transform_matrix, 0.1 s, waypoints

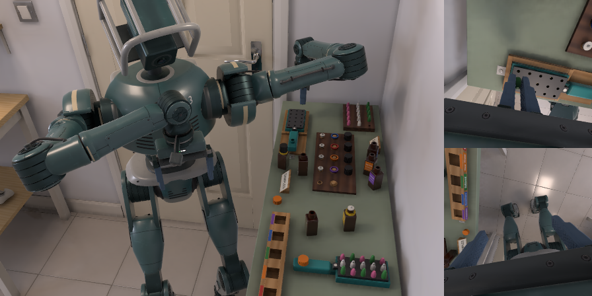R 288 20 242, 0 0 -100, 0 -100 0, 110. L -189 518 84, -1 1 -100, 90 -43 -1, 10. Base. Camera 1098 -28 952, -78 14 -61, 23 97 -7
right matrix: 1.000 0.000 0.000 0.288 0.000 -1.000 0.000 0.020 0.000 0.000 -1.000 0.242; gripper: 0.110
left matrix: 0.433 0.901 -0.007 -0.189 0.901 -0.433 0.010 0.518 0.006 -0.011 -1.000 0.084; gripper: 0.010
base: 0.000 0.000 0.000

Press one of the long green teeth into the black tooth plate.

left matrix: 0.422 0.907 -0.005 -0.189 0.907 -0.422 0.011 0.519 0.008 -0.009 -1.000 0.081; gripper: 0.006
base: 0.000 0.001 0.000
